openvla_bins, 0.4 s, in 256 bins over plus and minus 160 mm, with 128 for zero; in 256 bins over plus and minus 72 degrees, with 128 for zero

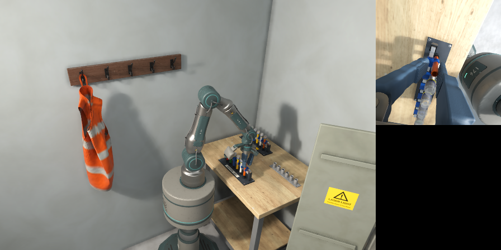R 377 266 1771, 1 88 48, -89 22 -39, 23. Base. Camera 1218, 0 -87 -49

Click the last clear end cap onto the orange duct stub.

127 117 120 128 128 128 64 128 128 128
